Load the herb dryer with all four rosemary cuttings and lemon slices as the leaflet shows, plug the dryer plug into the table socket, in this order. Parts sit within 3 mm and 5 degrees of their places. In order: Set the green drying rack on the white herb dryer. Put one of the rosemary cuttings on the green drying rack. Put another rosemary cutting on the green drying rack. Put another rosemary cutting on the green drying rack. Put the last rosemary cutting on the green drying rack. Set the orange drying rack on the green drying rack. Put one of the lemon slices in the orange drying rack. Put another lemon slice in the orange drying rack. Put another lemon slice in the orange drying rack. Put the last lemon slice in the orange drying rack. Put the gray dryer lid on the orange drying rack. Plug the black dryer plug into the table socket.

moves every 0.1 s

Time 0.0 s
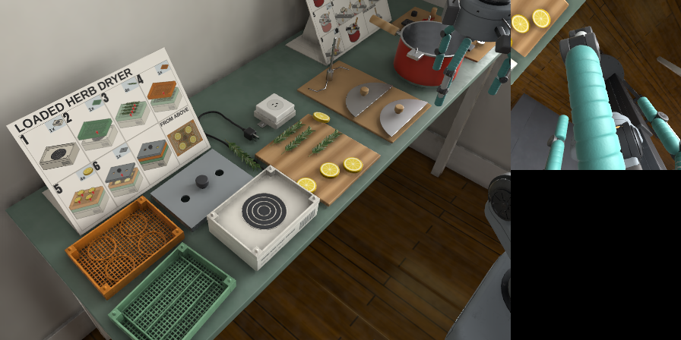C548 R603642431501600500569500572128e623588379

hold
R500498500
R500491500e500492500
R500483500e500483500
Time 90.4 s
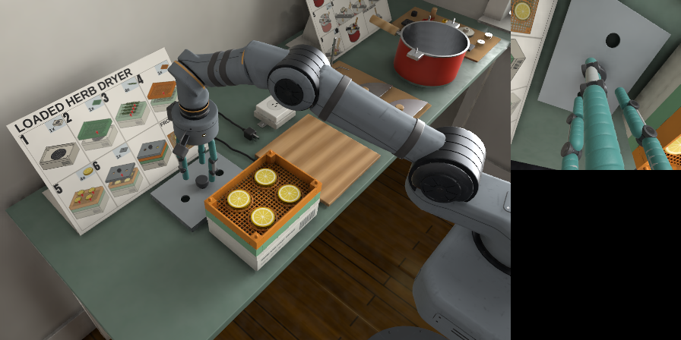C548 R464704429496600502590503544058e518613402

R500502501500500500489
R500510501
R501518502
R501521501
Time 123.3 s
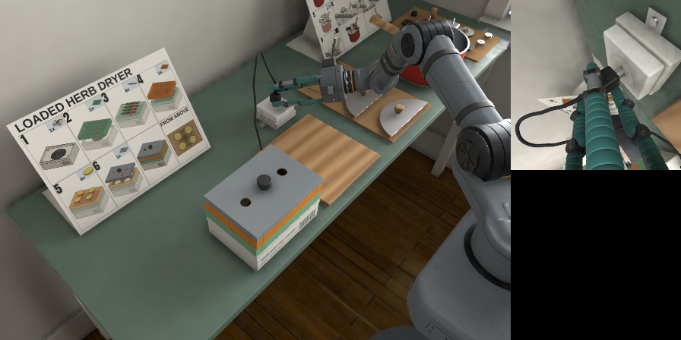C548 R514702502405530513532592522044e592631458

R500507500
R500509500
R499510500499500498500
R499510500
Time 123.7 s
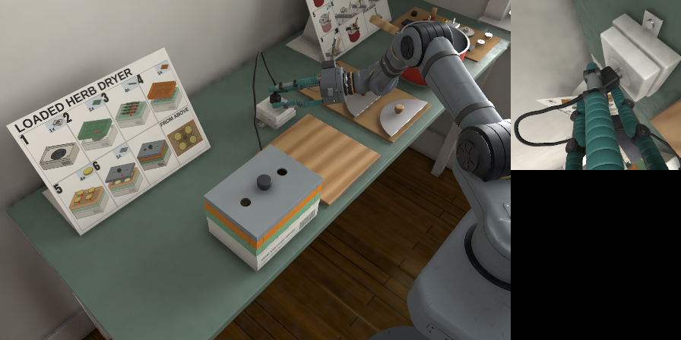C548 R514703502405530513532592522044e592633459

R499511500
R499513500500500498500
R499514500500500497500
R499516500499500496500
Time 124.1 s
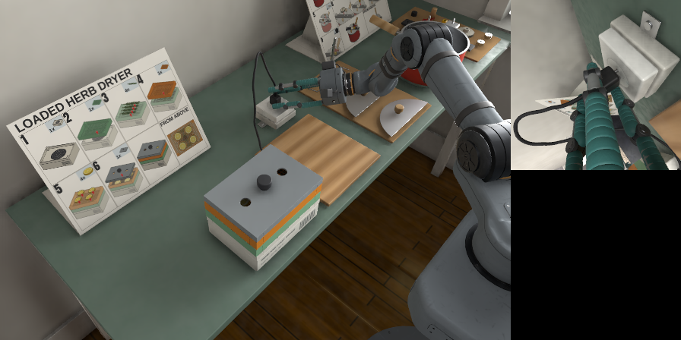C548 R514704502405530513532592522044e592634459

R499518500
R499516500499500497500
R499518500499500496500
hold
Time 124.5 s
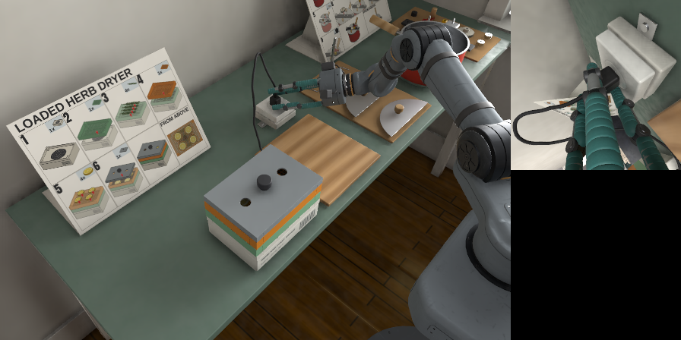C548 R514705502406530513533592522044e592635459

hold
R499512500500500497500
R500507500500500498500
R500503500500499499500
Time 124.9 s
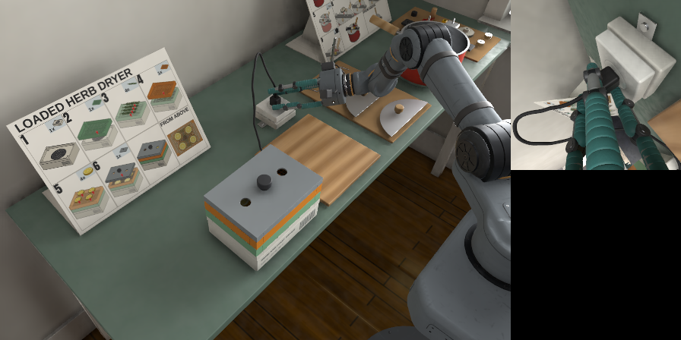C548 R514705502406531513533592521044e592634459

R500499500500499500500
R500497500
R500495500
hold
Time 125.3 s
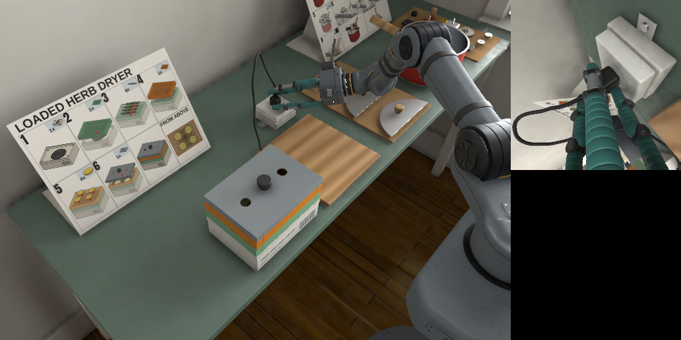C548 R514705502406531512533592521044e592633459

hold
R500497500500500501516
R500499500
R500500500500500500500
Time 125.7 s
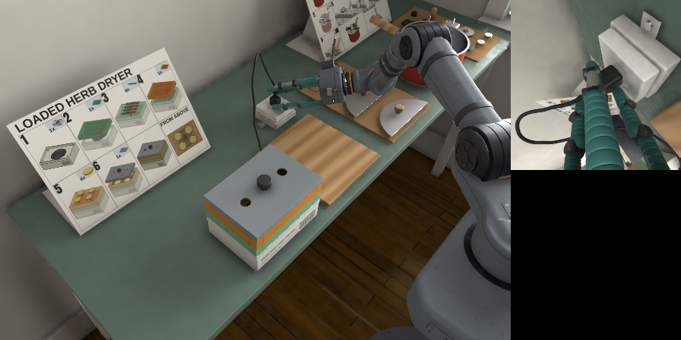C548 R514704502406531512533592521053e592633459

hold
hold
hold
hold
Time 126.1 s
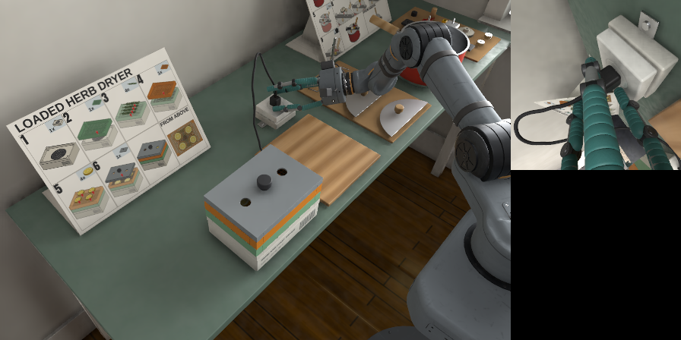C548 R514704502406531512533592521060e592633459

hold
R508497499
R517492498
R521486498
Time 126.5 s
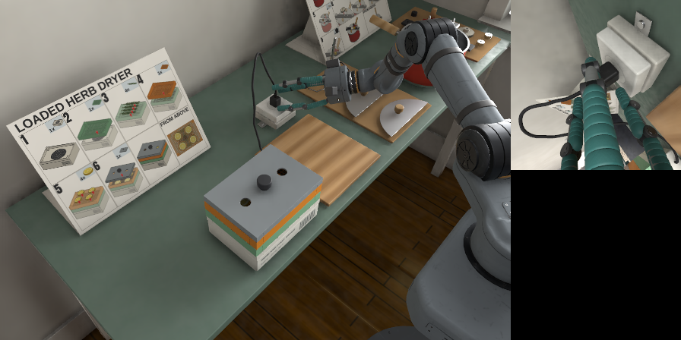C548 R519702501406531513533592521060e594631459

R520482497
R516475498
R513470498
R511473498
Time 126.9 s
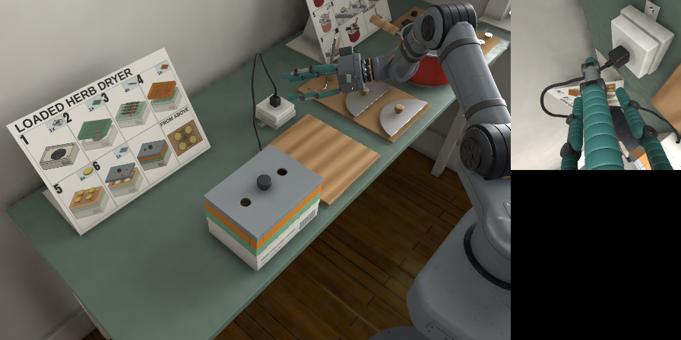C548 R526691500406531513534592521060e600621457

R508480498
R503489499
hold
hold
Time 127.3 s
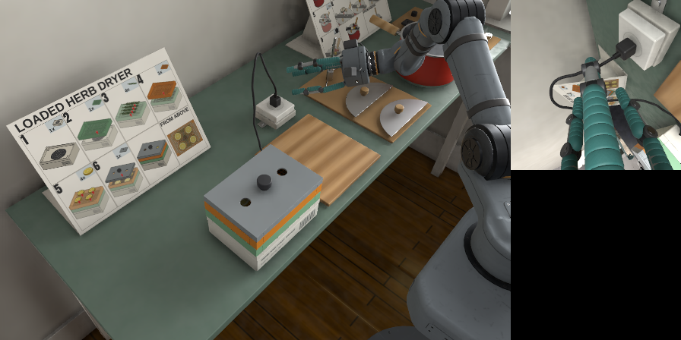C548 R527687500406531512533592521060e602616455

hold
hold
hold
hold
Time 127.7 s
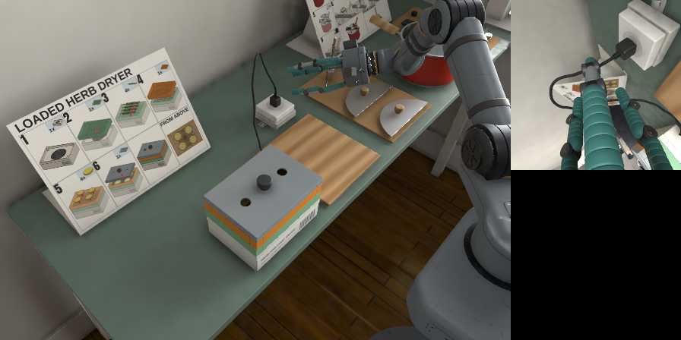C548 R527687500406531512533592521060e602616455

hold
hold
hold
hold
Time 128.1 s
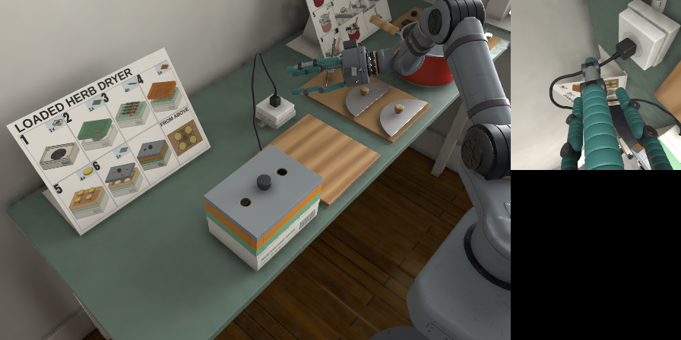C548 R527687500406531512533592521060e602616455

done
